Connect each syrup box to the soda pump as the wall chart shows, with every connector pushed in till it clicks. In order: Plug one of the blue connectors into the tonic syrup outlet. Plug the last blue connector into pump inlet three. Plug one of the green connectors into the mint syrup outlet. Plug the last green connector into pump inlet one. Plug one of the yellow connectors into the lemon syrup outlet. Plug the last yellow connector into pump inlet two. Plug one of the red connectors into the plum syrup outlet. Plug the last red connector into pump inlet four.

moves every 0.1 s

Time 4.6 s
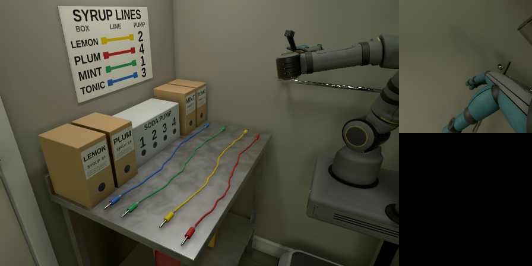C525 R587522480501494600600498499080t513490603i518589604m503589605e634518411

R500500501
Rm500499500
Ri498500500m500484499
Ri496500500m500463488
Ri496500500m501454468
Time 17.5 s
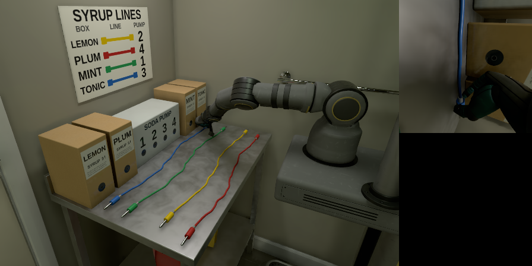C525 R507625550535567565412500548005t513525604i514548605m505537559e535551445

Rt501508498i501494498m500500497
hold
Rm500500497
Ri501493497
R501499500
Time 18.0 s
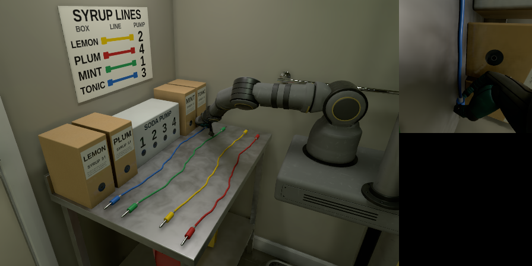C525 R507625550535567565412500548005t513525604i514549605m505537555e535551445

R501494500m500500498
R501487500500498499500
R506481499501493495500
R512479498502486491500m500501499
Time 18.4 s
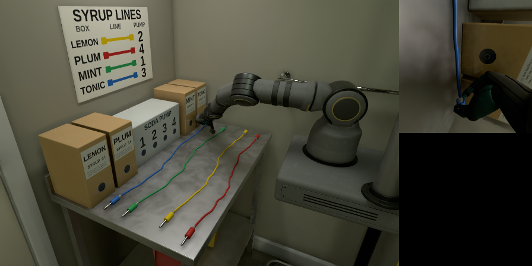C525 R508621550534566567410502544005t513525604i514549605m505537553e534548445

R517481496503478487500
R518485496503473484500e503477500
R518490496503470482500e503484502
R518493497503469481500t501508498i501492498e503490503
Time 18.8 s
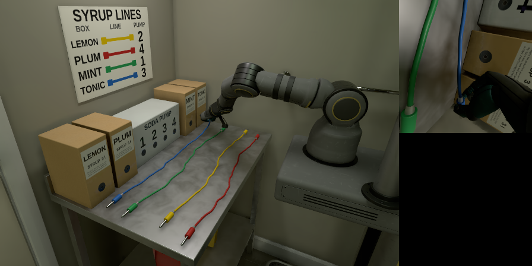C525 R513616549524558578403517518005t513525604i514549605m505538553e535540444

R517495497503469480500t501507498
R516496498503469480500t501509497i501491497
R515497499503469480500t501507498i501492497
R514498500503468481500t501508498i501491497
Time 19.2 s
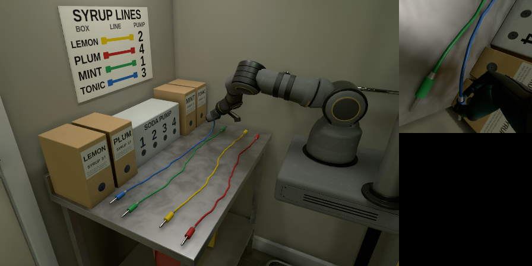C525 R517615549508552585408538486005t514526604i513549605m505538553e536539446

R514499501503468481500t500507498i501492497
R512499501503468481500
R510499502503468481500
R509500503503468481500e505511513
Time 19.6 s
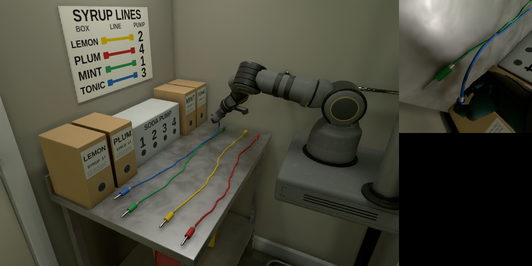C525 R520614549488549586428556458005t514526604i513549605m505538553e538540450

R507500505504468481500e505514513
R504501506504469481500
R497502509503471482500
R493502511503474484500
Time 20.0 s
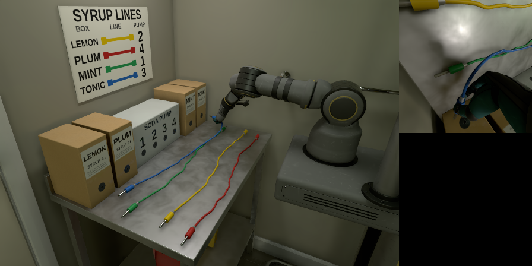C525 R520615551470550581458569441005t514526604i513549605m505538553e539544454

R493502509502482489500
R495501505501489494500
hold
hold
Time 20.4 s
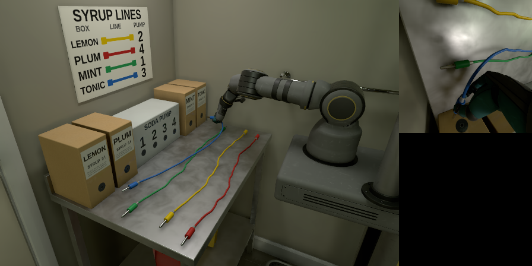C525 R518615553464552577471573438005t514526604i513549605m505538553e542547458

hold
hold
hold
hold
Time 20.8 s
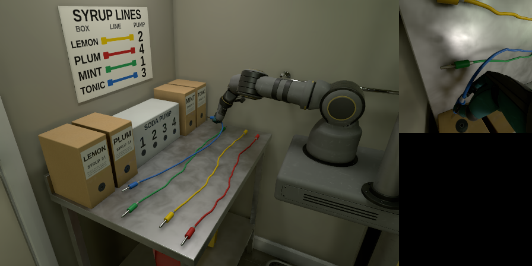C525 R518615553463552577471573438005t514525604i513549605m505538553e542547458

hold
hold
hold
hold
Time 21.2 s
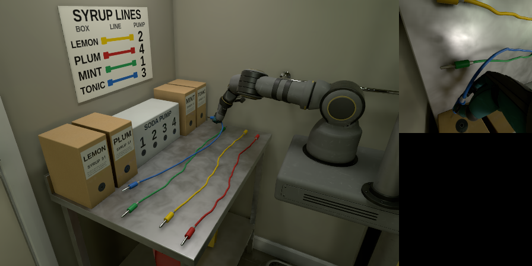C525 R518615553463552577471573438005t514525604i513549605m505538553e542547458

Rt498507498i501492498
hold
hold
hold
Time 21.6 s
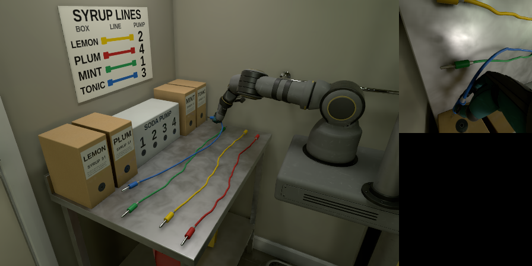C525 R518615553463552577471573438005t512526604i513550606m505538553e542547458

hold
hold
hold
Rt502507499
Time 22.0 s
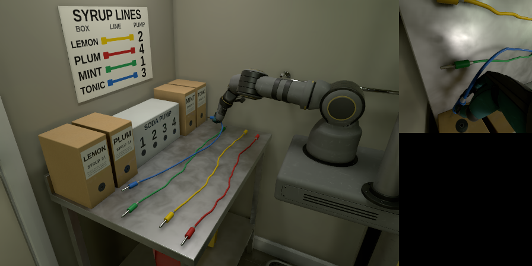C525 R518615553463552577471573438005t512526604i513550606m505538553e542547458

hold
hold
hold
hold
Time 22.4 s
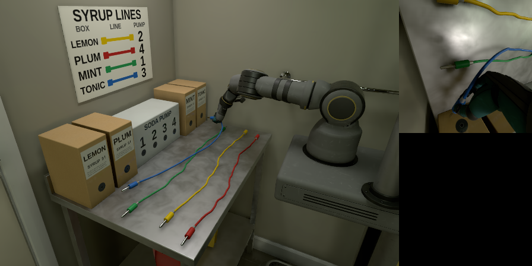C525 R518615553463552577471573438005t513526604i513550606m505538553e542547458

hold
R500499500503496499500
R499498499506492499500
R499498498509488499500
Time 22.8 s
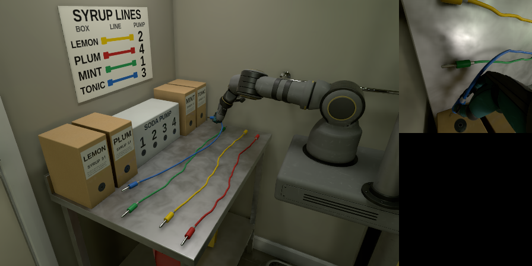C525 R518615552460549577475575439005t513526604i513550606m505538553e541547457

R498498498510487499500
R498498498511486499500t501508498i502490497
R498498499511486498500
R498498499511486498500
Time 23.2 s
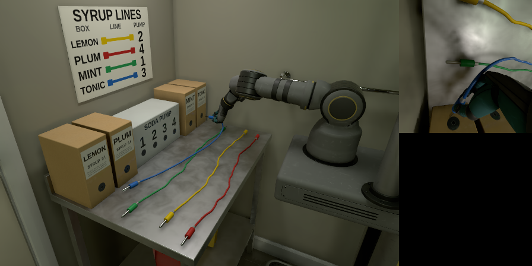C525 R517614552449541576485582445005t513526604i514549606m505538553e540547456

R499498499510487499500
R499498499507490499500
hold
hold
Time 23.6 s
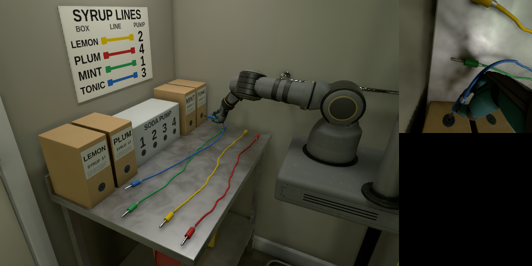C525 R516614551442536573491586450005t513526604i514549606m505538553e540547455

hold
hold
R499501502502497501500
R497503503504495502500
R495503505
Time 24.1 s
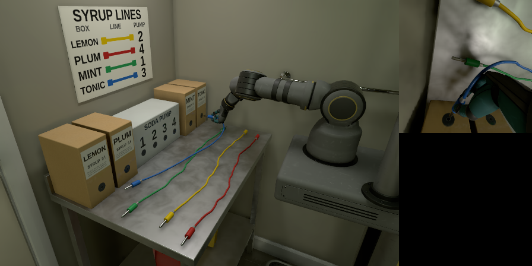C525 R516614552440535572492587452005t513526604i514549606m505538553e540548456

R494502505
R494501506501499501500
R493501506
R495502508
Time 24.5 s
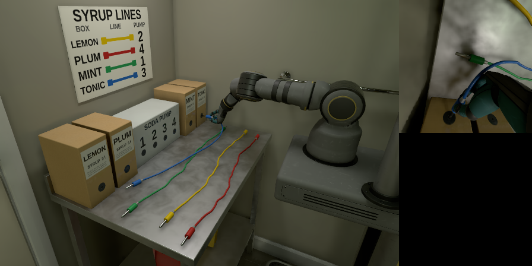C525 R514615553438532572492588453005t513526604i514549606m505538553e541549457

R496503509
R499503508
hold
hold
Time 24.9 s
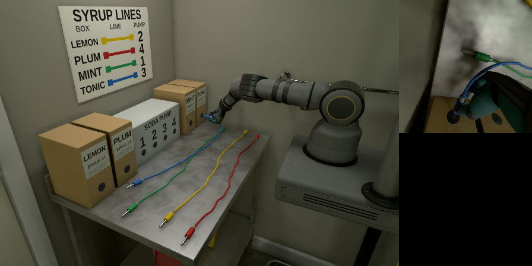C525 R513616556438532571492588453005t513526604i514549606m505538553e543550459

hold
hold
hold
R497499501
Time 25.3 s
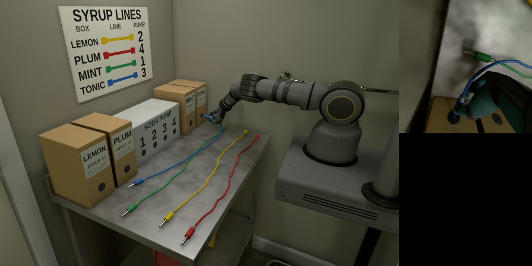C525 R513616556438532572492588453005t513526604i514549606m505538553e543550459

R495499503t500506499i501492498
R494499503t500502499i500497499
Rt500499500i500501500
R497500501t500498500i500501500
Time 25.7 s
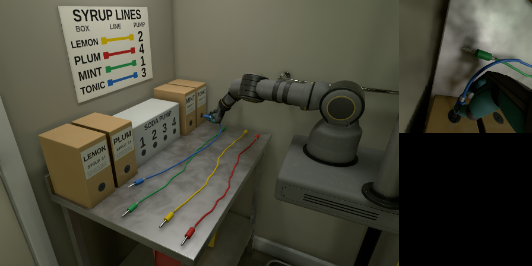C525 R512615557438532572492588453006t513525604i514550606m505538553e543551460

R500500500499501500500t500498500i500502500
R504499497495506501500t500497500i500502500
R508498495491512502500t500496500i500503500
R509498494487517504500t500498500i500505499m500500502
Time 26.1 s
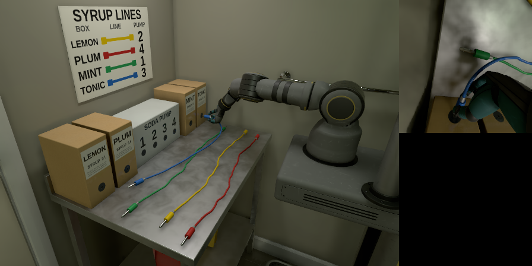C525 R512615556441534573488586450011t513522604i514553606m505538553e543550460

R510499494486518504500t500504500i500495499m500499510
R507499496490514503500t499506500m500499509
Ri499496500
Rt500505500i500495500
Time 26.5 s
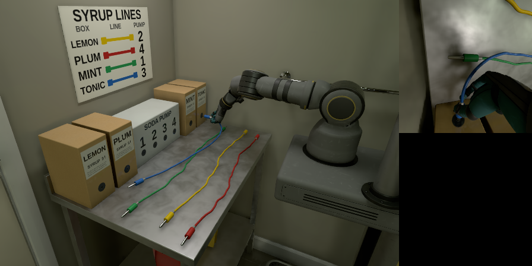C525 R515615555452541577477579443004t513526604i513549605m505537562e542548459

R500500499499501500500t500504500i500496500
Rt500504500i501495500
R499499500t500505500i500499500
R498499501t500501499i500498499
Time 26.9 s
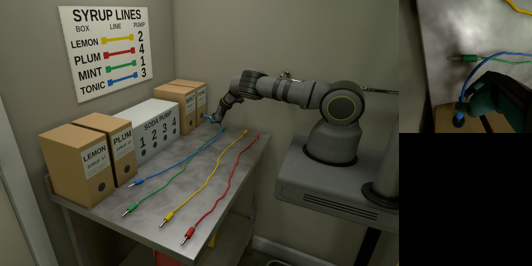C525 R515615554453542578476579443000t513529605i514547606m505537562e542548459

R497499502t500507498i501492497m500500499
R493499504t501510497i502488496m500500497
R489499506i502488496
R485499508t500512496i502487495m500500497
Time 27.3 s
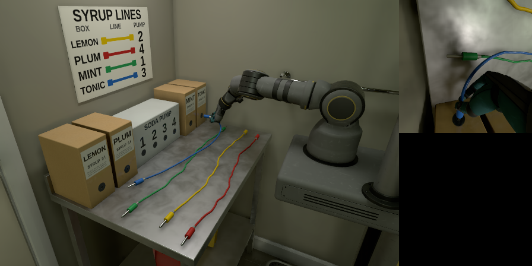C525 R514615555453542578476579443000t513531604i514546606m505537560e543548459

R483499509t501513495i503485494m500500497
R481499509t501515494i503484493
R479499509t500516494i502483492m500500497
R484500507
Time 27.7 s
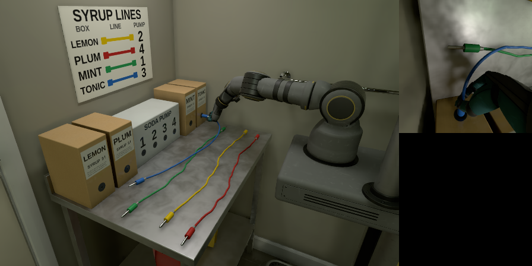C525 R511615558454542578476579443000t516534603i516543605m505537556e545550462

Rt499513495i501485493m500500498
R489498502m500500498
hold
hold
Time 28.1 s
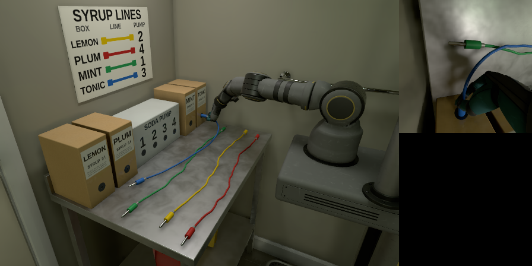C525 R510615559454543578476579443000t517535603i516543605m505537554e545551462

Rm500501499
R492498501
R497498498
R502498496
R502498495t497504498i499493497m500499502
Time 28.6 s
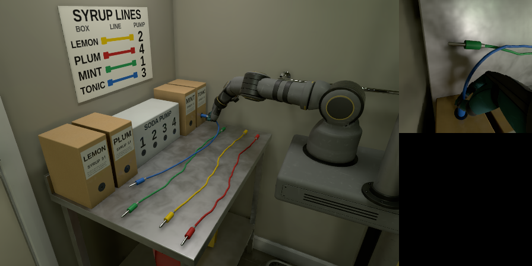C525 R510615558453542578476579443000t517534603i516543605m505538553e545550462

Rt496491501i497509501m500500505
R501498496t496481501i498520501m500498507
Rt497481501i498522500m500499507
Rm500500504
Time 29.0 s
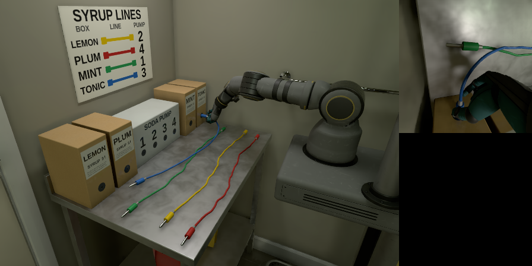C525 R510615557453542578476579443020t513517605i513562605m505536561e544549461

Rt500495500i499506500m500501502
Ri500501500
hold
Ri500499500
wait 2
R503492489e491494488
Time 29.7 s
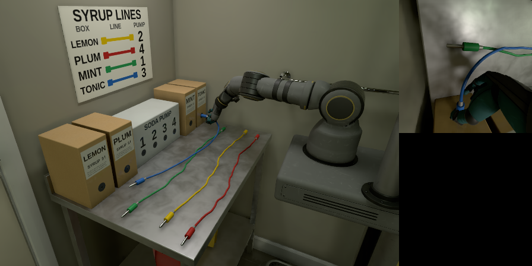C525 R510615557453542578476579443024t513514605i513565605m505537562e544549461

R506485476499501500500e483485474
R503478458492507502500
R498475446484515504500
R491477440476521505500
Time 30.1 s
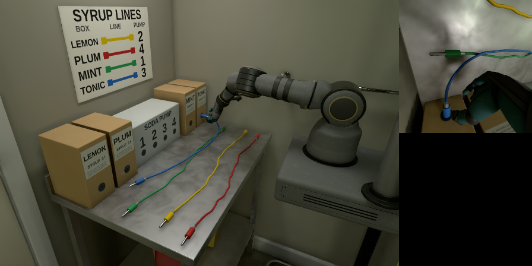C525 R511610547456546578471575440024t513514605i513565605m505537562e538543452

R485480440472525506500
R481484442470527507500
R479486444469528507500e496476471
R477488446468529507500e498480475
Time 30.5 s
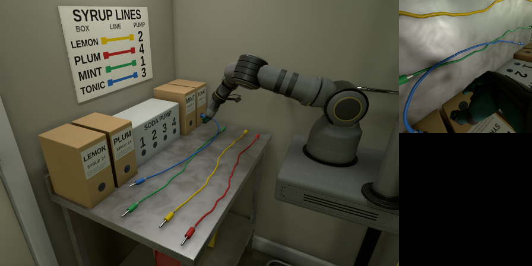C525 R507605529473565571448552432024t513514605i513565605m505537562e535533441

R476490448468529507500e499483478
R476491450468529507500
R475493451469528507500
R475494452469528507500
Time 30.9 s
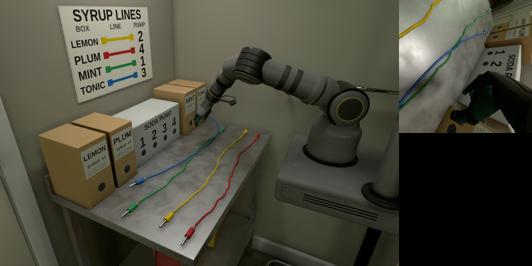C525 R499602512486585551424524439024t513514605i513565605m505537562e535527434

R475495453469528507500t500503500i500497500
R475496454469528507500
R474497455469528507500t501509499i501492499m500500499e503489487
R474498455469528507500t500502500i500498500m500500501e503490487
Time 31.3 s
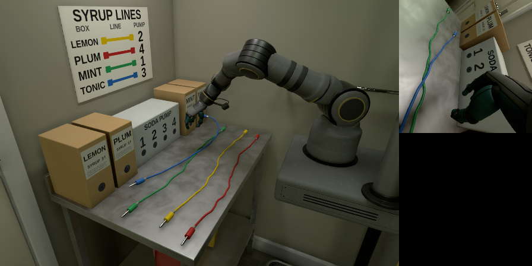C525 R491602496490597524408501461018t513518604i513561605m505537562e536522429

R474499455469528507500t500507499i500493499m500500499e503491487
R474500456469528507500t499498500i499502500m500500501e503491488
R475502457469528507500
R475503458469528508500
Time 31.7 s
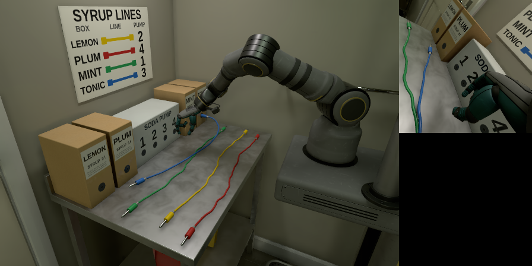C525 R483602481486599495401485494016t513519604i513559605m505537562e537520425

R475504458469528507500
R475505458470528508500
R475507458470528507500e502496488
R475509459470528507500e501499488
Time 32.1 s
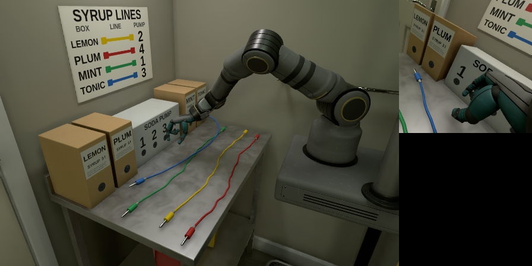C525 R474603467472591470406481530018t513518604i512561605m505537563e538517422

R475510460469528507500e499502488
R475513460469528508500
R476516461470527507500
R477522464473525506500
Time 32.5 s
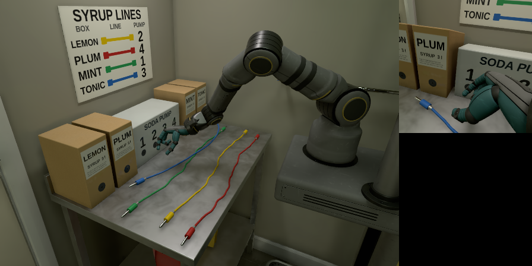C525 R465606454453575453422489561018t513518604i512561605m505537563e538518418

R478525468477521505500
R484520477485515504500
R491512488492508502500
R497504496
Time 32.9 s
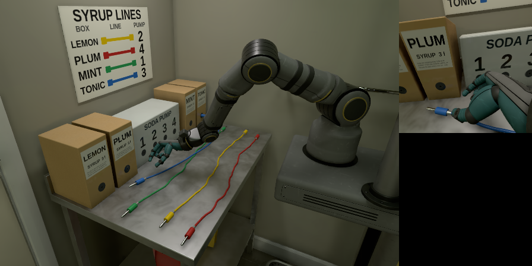C525 R459613445440562449435500576018t513518604i512561605m505537563e536522416

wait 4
R500499501
hold
hold
R490506493500496500500
R480514486500492500500e492520500
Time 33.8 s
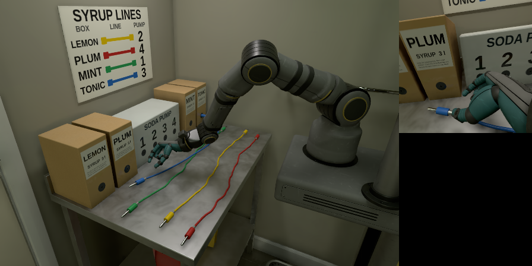C525 R458613445440562449435500576018t513518604i512561605m505537563e536523416

R475523481500490500500
R477528482500491500500
R484527486500494500500
R490523491t500502500i500498500
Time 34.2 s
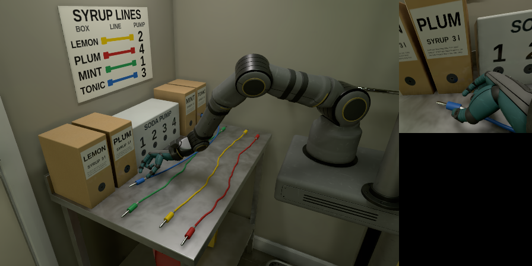C525 R451621439446562443428500569018t513518604i512561605m505537563e532532417

R495515495t500505500i500496500
R498508498
Rt500504500i500496500
Rt500503500i500496500
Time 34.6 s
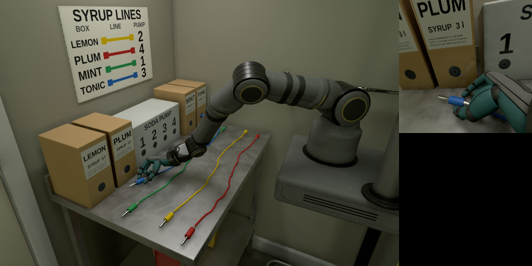C525 R450625438446562443427500569011t513523604i513557605m505537563e531536417

R500500501t500503500i500496500
Rt500503500i500496500
Rt500503500i501496500
Rt500503500i501496500
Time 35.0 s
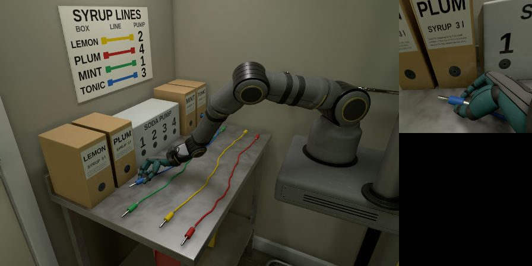C525 R450625438446562443427500569006t513526604i513552605m505537563e531536417

Rt500499500i500499500
Rt501507498i501494498m500500499
Rt501514495i502487495m500500497
Rt502518493i503483493
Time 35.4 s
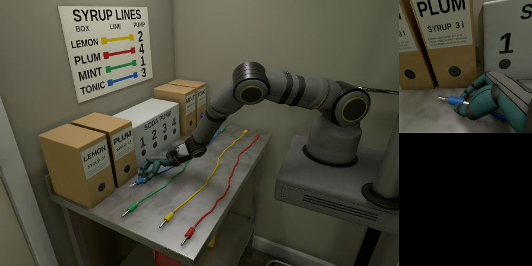C525 R450625438446562443427500569004t513527604i514550605m505537561e531536417

Rm500500497
Rm500500497
hold
Rm500500497
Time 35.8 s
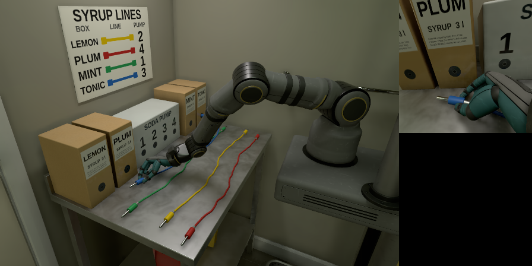C525 R450625438446562443427500569003t513528603i515550605m505537557e531536417

hold
hold
R500494500m500500498
R502487502500501500500
R509480512500507500500
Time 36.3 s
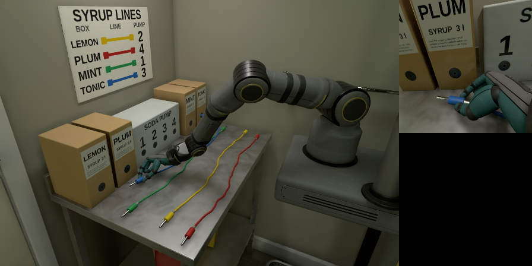C525 R450623438446562443428500569003t513528603i515550605m505537554e532535417

R518476523500515500500m500501498e508474491
R528478534500525499500e510473485
R534481541500532498500e512474479
R537486545500537497500e511480476
